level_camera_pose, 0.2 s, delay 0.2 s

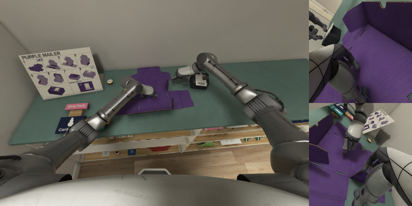R 165 598 577, -11 99 9, -98 -12 12, 30, tips 14 19 122, 17 83 123, 7 47 81, -11 43 72. L -40 695 526, -1 96 26, -100 1 -8, 29, tips 14 -19 122, 16 -81 123, 7 -47 80, -11 -43 72. Base. Head 0 55. Camera 703, 0 82 57, 100 0 0
R541650394489599509402488512030t500500500i500500500m500500500r500500500 L490674382499596526400501492029t500500500i500500500m500500500r500500500 B500500500 E500500

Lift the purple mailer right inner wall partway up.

R560655387486599502402486512029 L490677381501597526400503492027t500496502i499498501m500500501r500500501
